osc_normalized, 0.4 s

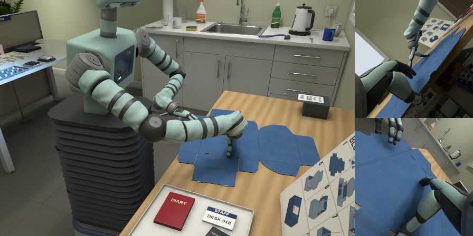R 573 -53 -2, 1 2 -100, 1 100 2, 81, tips 13 -31 89, 18 110 89, 3 112 90. L 395 33 11, 54 -20 -82, -77 28 -58, 53, tips 13 -6 104, 18 -72 105, 3 -72 105. Base. Camera 615 -1030 658, -23 85 -48, 97 26 -1

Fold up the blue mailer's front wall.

[0.000, 0.000, 0.000, 0.000, 0.000, 0.000, -1.00, 0.000, 0.000, 0.000, 0.000, 0.000, 0.000, -0.001, -0.008, 0.003, 0.092, 0.004, 0.146, 0.009, 0.020, 0.014, -0.07, -0.006, -0.003, 0.000, 0.000, 0.000, 0.000, 0.000, 0.000, 0.000, 0.000, 0.000, 0.000]
